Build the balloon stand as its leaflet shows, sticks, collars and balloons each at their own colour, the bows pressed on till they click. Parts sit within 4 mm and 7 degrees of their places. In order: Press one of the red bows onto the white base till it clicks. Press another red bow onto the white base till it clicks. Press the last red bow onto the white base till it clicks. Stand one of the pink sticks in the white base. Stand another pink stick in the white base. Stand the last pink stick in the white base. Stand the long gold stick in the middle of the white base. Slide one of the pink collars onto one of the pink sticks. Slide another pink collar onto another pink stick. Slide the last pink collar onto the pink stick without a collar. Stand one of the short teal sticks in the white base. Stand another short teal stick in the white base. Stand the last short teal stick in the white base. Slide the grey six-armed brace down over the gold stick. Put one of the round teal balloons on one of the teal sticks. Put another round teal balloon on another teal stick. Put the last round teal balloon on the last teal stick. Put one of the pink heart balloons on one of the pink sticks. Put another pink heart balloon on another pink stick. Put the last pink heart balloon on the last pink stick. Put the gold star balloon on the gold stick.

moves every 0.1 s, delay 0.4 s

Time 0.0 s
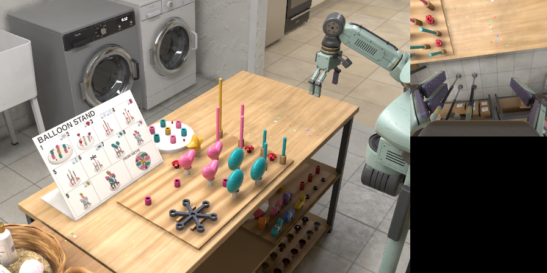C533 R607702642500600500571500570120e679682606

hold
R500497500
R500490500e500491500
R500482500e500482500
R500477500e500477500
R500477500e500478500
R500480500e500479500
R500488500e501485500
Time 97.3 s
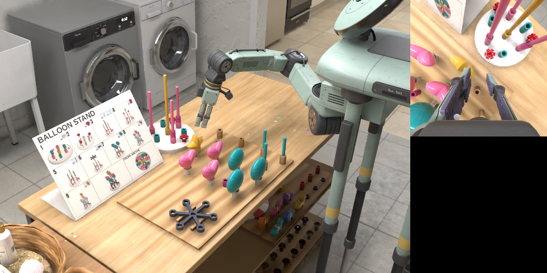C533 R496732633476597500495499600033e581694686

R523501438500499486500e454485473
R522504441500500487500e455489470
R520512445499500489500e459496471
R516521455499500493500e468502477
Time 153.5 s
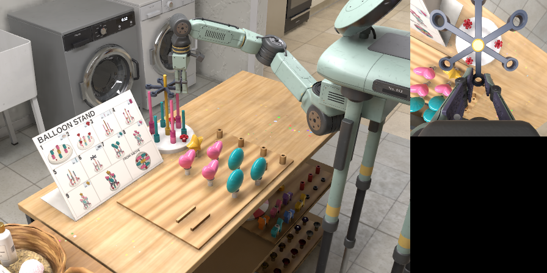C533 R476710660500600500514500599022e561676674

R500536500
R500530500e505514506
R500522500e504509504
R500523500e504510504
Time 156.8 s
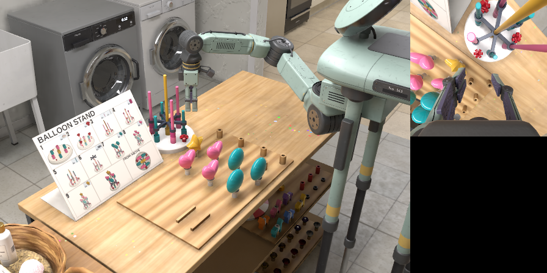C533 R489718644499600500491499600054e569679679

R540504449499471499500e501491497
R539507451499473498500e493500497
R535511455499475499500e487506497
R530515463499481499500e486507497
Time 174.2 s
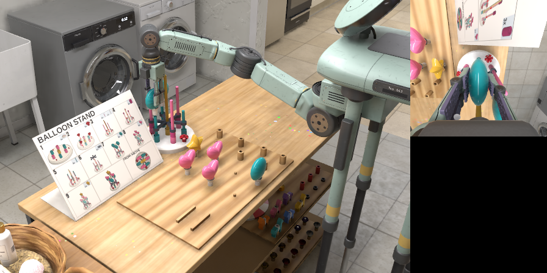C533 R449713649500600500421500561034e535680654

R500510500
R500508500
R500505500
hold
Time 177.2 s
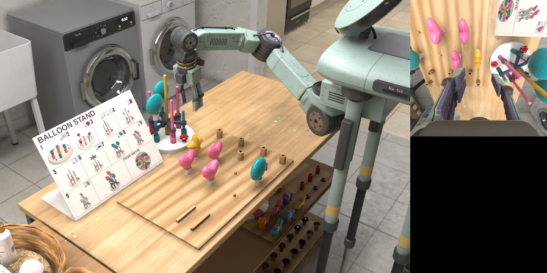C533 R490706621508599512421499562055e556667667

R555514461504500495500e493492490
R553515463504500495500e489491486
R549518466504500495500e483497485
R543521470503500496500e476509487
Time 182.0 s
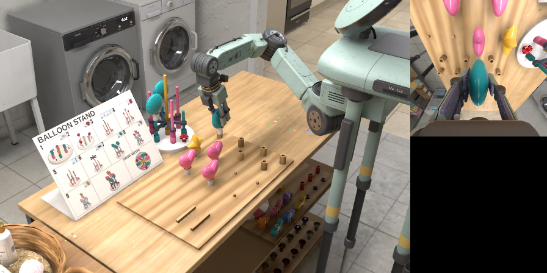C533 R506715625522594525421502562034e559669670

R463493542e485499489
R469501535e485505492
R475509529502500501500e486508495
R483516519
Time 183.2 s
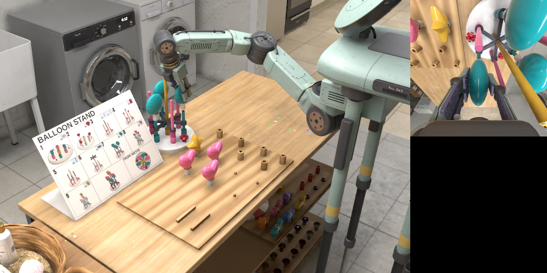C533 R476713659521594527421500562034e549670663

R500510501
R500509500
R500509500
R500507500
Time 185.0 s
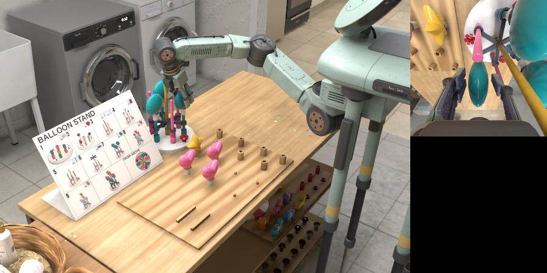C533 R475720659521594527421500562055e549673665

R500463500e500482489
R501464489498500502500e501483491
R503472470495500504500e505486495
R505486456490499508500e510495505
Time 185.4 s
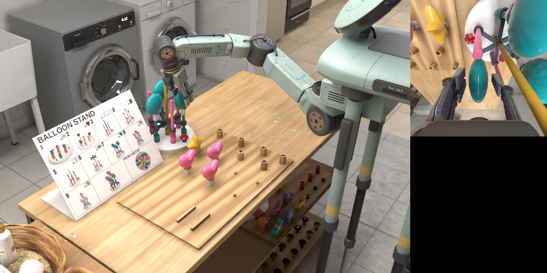C533 R475716659521594527421500562055e549670663

R505502452484500512500e518506517
R505514453480500515500e523517526
R504518453478500517500e525525530
R504520453477500517500e525532530
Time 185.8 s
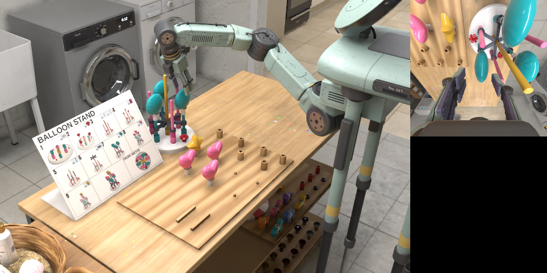C533 R476703651517596522421500561055e551664662

R504520455477500516500e524536528
R504521456478500516500
R504522456478500517500
R504524457478500517500
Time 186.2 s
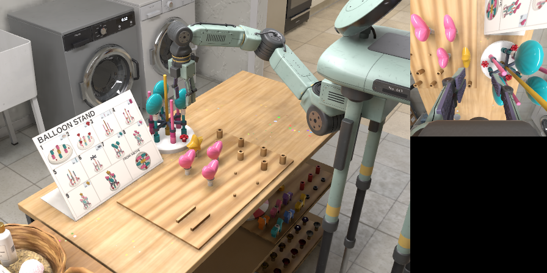C533 R478708632495600496421499561055e561673673

R504526461479500515500e522554517
R504528466483500512500
R503528475489500508500
R502526484494500504500
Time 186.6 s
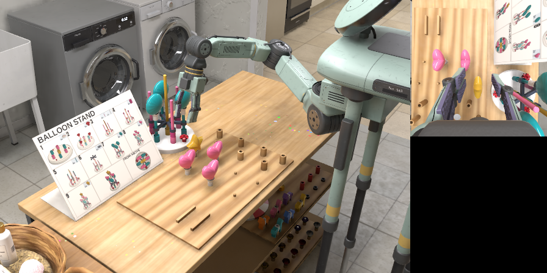C533 R480717614473591467421499561055e569691682

R501523492
R501517496
hold
hold
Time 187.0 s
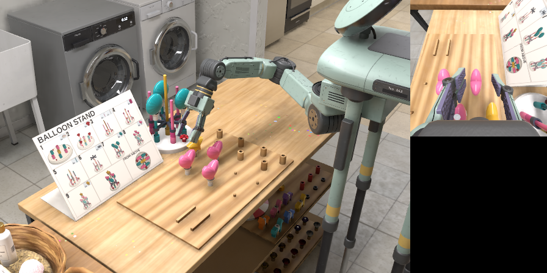C533 R481728601461577450421499562055e574707685

R500500500
hold
R499509500e501500500
R499525501
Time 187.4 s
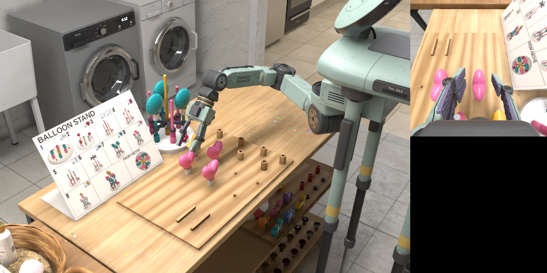C533 R482733600460577449421500562055e574710685

R499535501
R500535500
R500528500
R501521500e503508500
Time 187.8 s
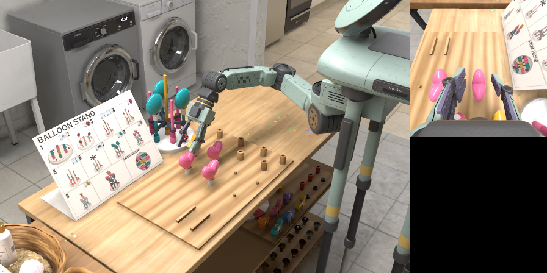C533 R481738600460577450421500562055e575711685

R500513500
hold
hold
hold
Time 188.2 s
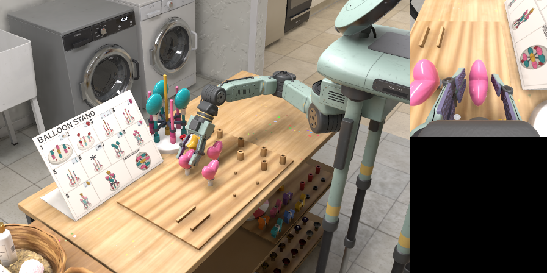C533 R481750600460576449421500562055e576718685

R500500500500500499460
R500500500500500499460
R500500500500500500460
R500500500500500500460
R500500500500500500460
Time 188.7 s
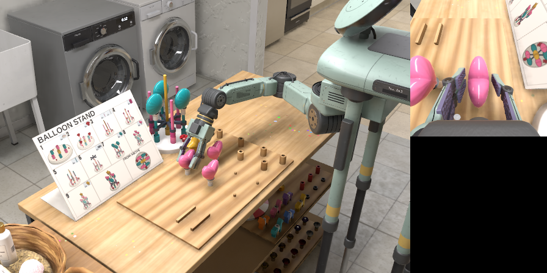C533 R481751600460577449421500562055e576718685

R500500500500500500490
R500500500500500500490
R500500500500500500490
hold
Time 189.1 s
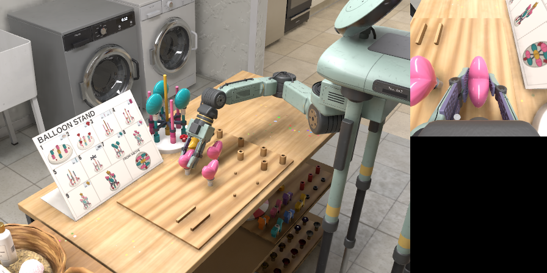C533 R481751600461577449421500562036e576718685

hold
R500494500
R500483500
R499470502
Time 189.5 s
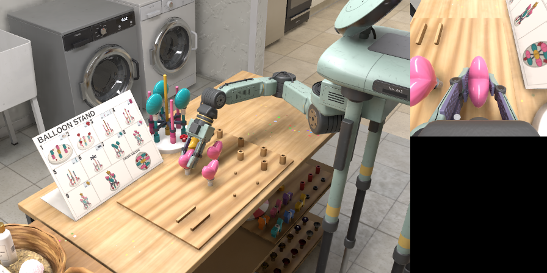C533 R481751600461577449421500562036e576718685

R498461505e496478501
R493454513e495476500
R486450523
R480450533
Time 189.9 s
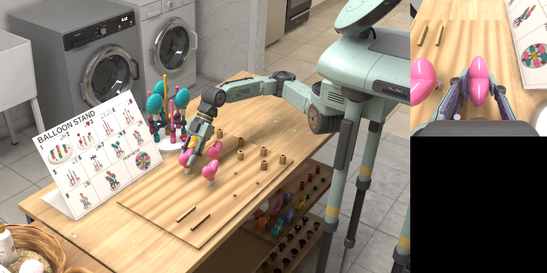C533 R481747600461577450421500562035e575715685

R476455539e491481497
R474457543e490478496
R473459545e489480495
R473460545e486481493
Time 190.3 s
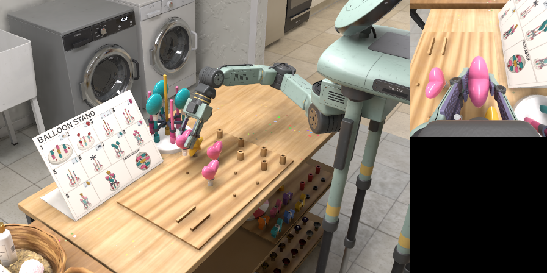C533 R477727607461577449421500562035e573706685

R472460546e482477490
R472460546e479475487
R472461545e475474483
R472462546e473472479
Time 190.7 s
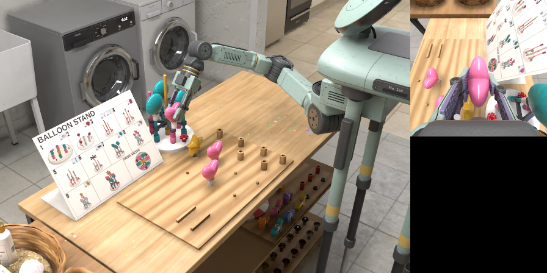C533 R467710625461577449421501561035e568698682

R473466544e470471474
R474474542501501501500e468473470
R476488539
R479503534
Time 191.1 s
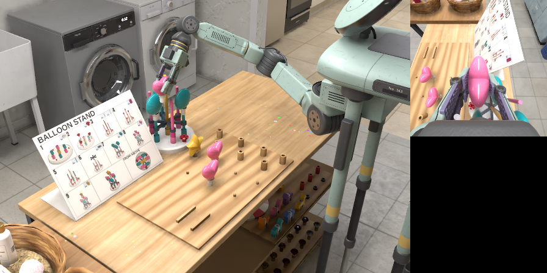C533 R455693643461577448421501561035e557687675

R487520521
R494531509
R499533503
R500525501
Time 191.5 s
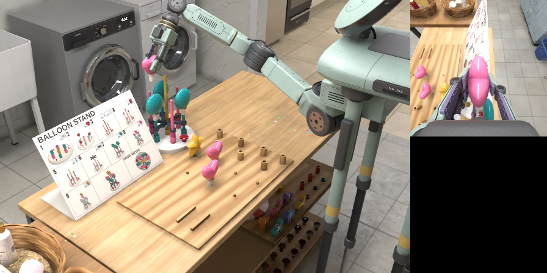C533 R446684660461576448421501561035e543678662

R500513500
hold
R500501500
hold
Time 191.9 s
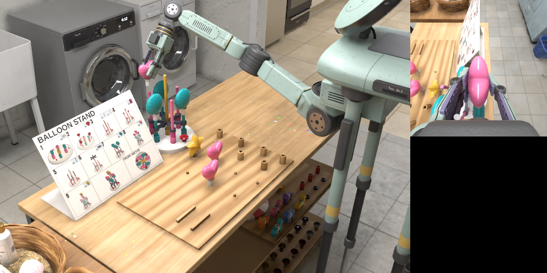C533 R443695664460577449421500562035e545686667

hold
R500504500
R499508499e503502503
R499510500
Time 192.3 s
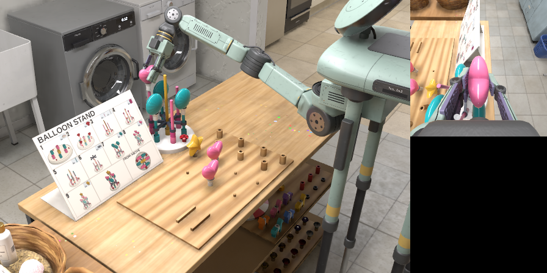C533 R443697664460577449421500562035e545687667

R500510500
R501510501
R500509501
R500506501
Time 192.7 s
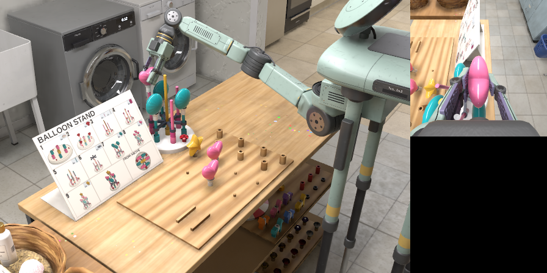C533 R443700664460577449421500562035e546687668

R500504501
hold
R500502500
hold
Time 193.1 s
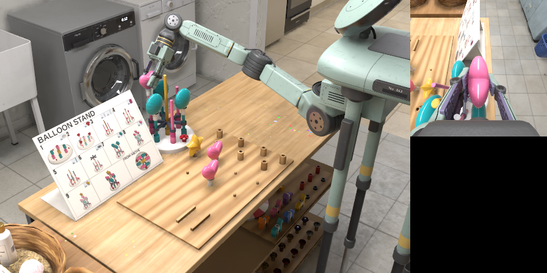C533 R443704664460577449421500562035e547690670

hold
R500502500500500500519
hold
hold
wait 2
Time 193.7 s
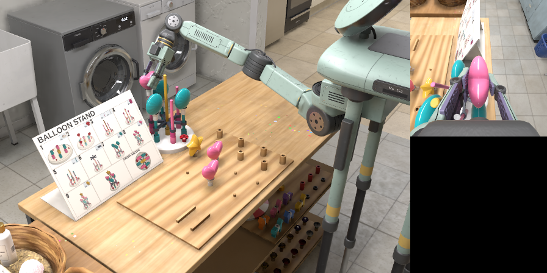C533 R443704664460577449421500562035e548690670

hold
R499494500
R500484500
R500472499
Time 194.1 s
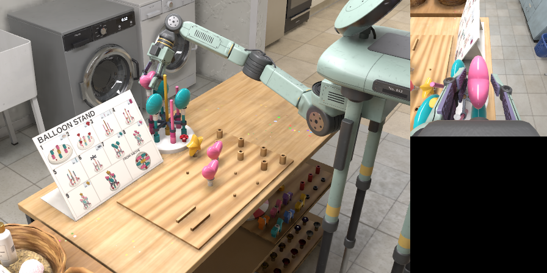C533 R443704664460577449421500562055e548691670

R501463499
R508465492501500499500
R522479482502500498500e521492514
R533494474504500497500e537501528
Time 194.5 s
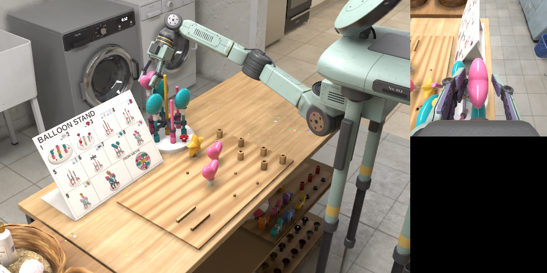C533 R443700664460576449421500562055e546687668

R541509469507500494500e539504528
R544521465510499492500e534503522
R545529463512499490500e531501517
R546531464512500489500e526497512
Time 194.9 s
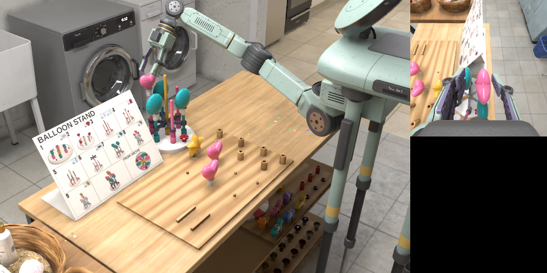C533 R449689659462578451421500562055e552682671

R545531464512500489500e519493507
R544531464512499489500e515492504
R545531464513499488500e511489501
R545530465513500489500e507489499
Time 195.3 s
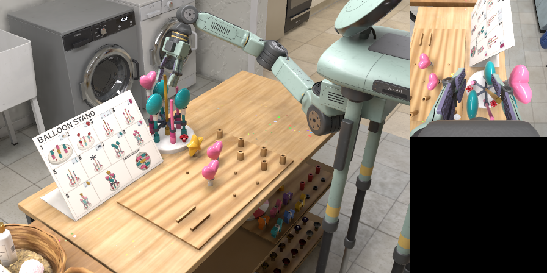C533 R466697645470588464421499562055e566682679

R544532465512500489500e502487496
R540532468511500489500e497487494
R536533472510499490500e494490494
R530533476508499493500e492496495
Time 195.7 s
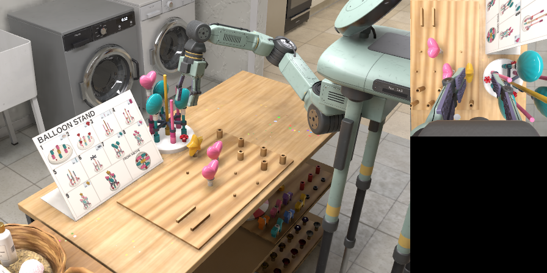C533 R485709630484597481421499562055e571678680

R522531482504500495500e494502499
R515529487502500497500e496506501
R509525493e498508502
R504520497e499509503
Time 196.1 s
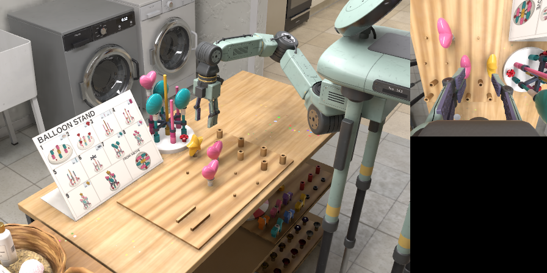C533 R501723618497600497421499561055e570674678

R501511499e500505502
hold
R500500500
hold
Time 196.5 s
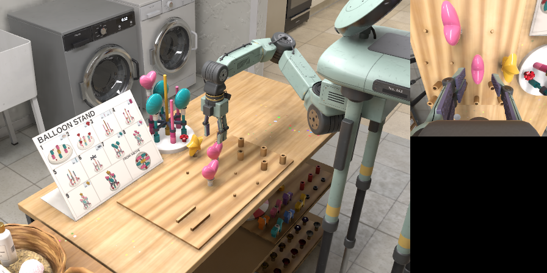C533 R506734613500600501421500561055e569677678

R500503501
R499515501
R499527501
R500531500
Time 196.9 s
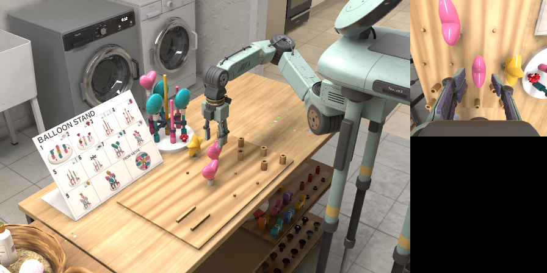C533 R506736613500600500421500561055e569677678

R500526500e498511503
R500519499e499506502
R500514500e500505502
R500507500e501503502
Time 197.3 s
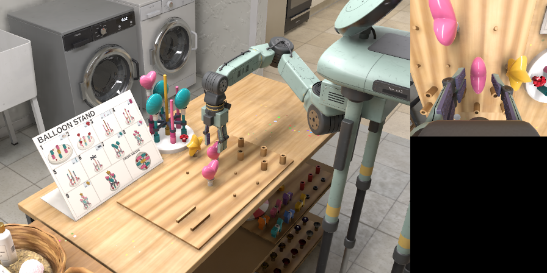C533 R506745614500600500421500562055e568682679

hold
hold
R500500500500500500460
R500500500500500500460
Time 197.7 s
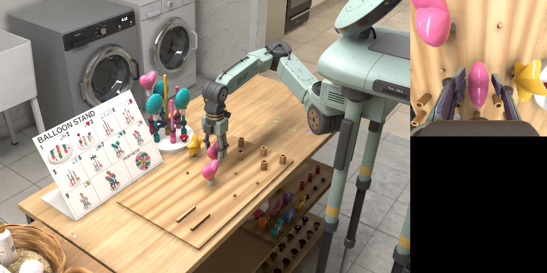C533 R506751614500600500421500561055e567684680

R500500500500500500460
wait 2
R500500500500500500460
R500500500500500500460
R500500500500500500464
hold
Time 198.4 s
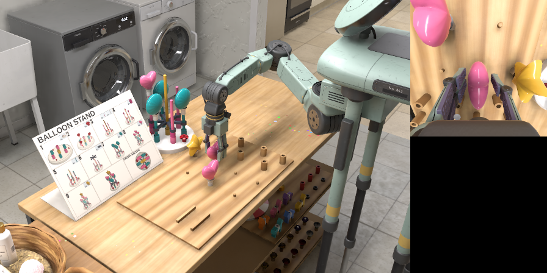C533 R506751613500600500421500561046e567684680

hold
R500497500
R500488500
R500477501
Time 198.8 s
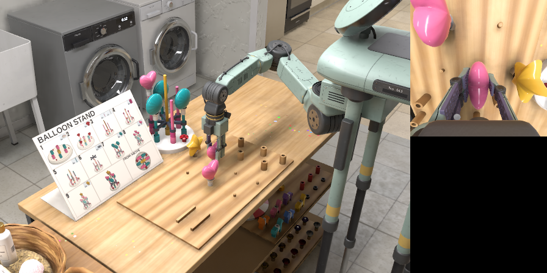C533 R506751613500600500421500561035e567684680

R500468505e507484498
R499461511
R498457522
R497457533
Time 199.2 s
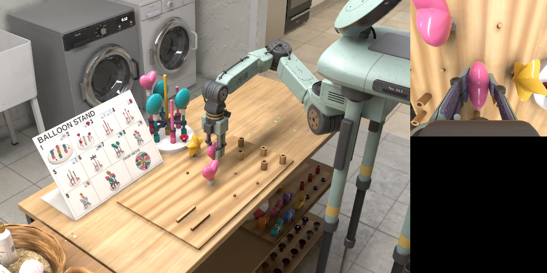C533 R506748613500600500421500561034e568683680

R497459544e524490504
R496461550e523490503
R493464551e517492502
R489465551e508492499
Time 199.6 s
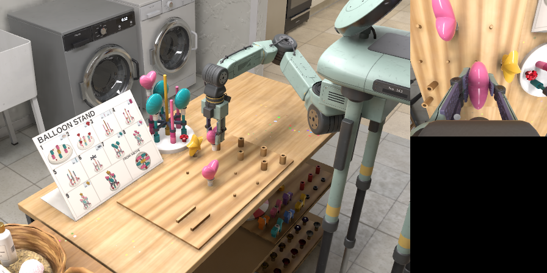C533 R506731620500600500421500561034e574677680

R483465548e500491496
R477465546e490489493
R470465541e480487489
R465465539e471486485
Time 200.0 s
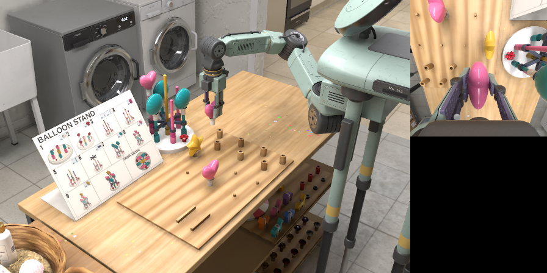C533 R503715640500600499421500561034e581674681

R460467534e463487480
R458470530e459488475
R458477528e456491472
R462488525e460495473
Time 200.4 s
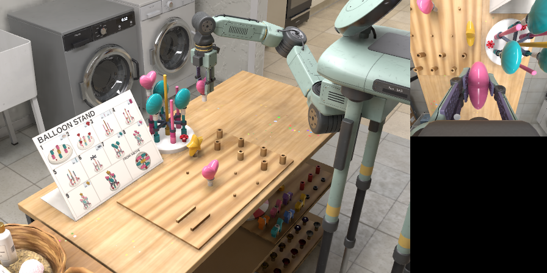C533 R493700658500600499421501561034e574669677

R471504519
R480517512
R490523506
R497520503
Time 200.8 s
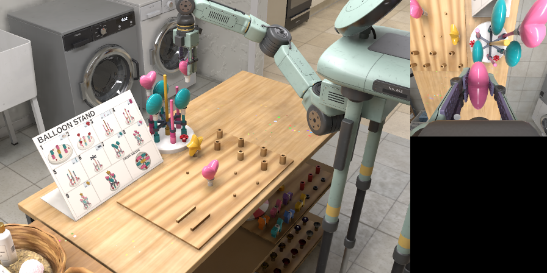C533 R477689670501600499421502561034e556665666

R500512501
hold
hold
hold
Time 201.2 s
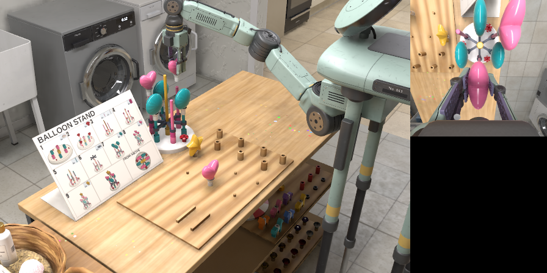C533 R470695674500600500421500561034e553669665

R500504500
R500507501
R500510501
R500510501
R500510500
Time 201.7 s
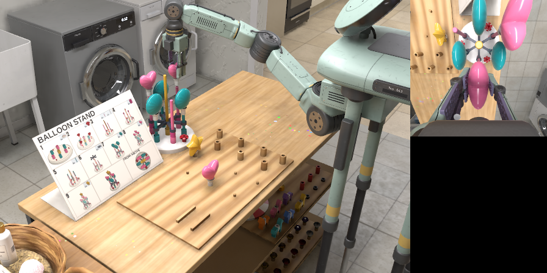C533 R470697675500600500421500561034e553670666

R500509500
R500507500
R500504500
hold
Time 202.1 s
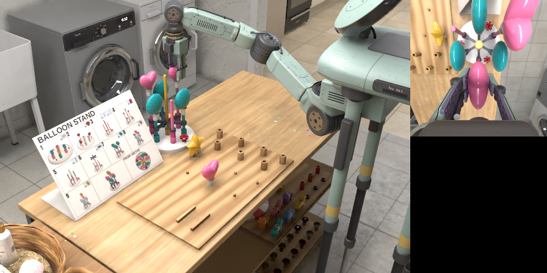C533 R470701675500600500421500561034e554672668

hold
hold
R500501500500500500520
hold
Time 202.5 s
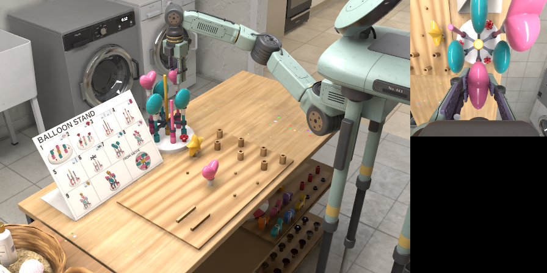C533 R470703675500600500421500561034e554673669

hold
hold
hold
hold
R500498500
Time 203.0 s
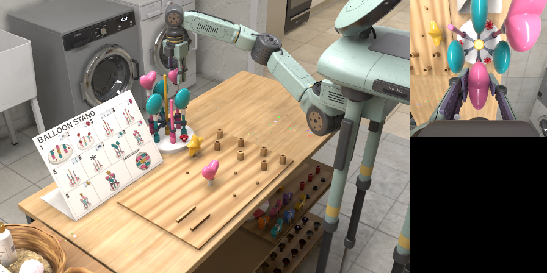C533 R470704675500600500421500561046e554673669

R500489500
R500478500e496486490
R500466499e492480484
R501460496e491479482
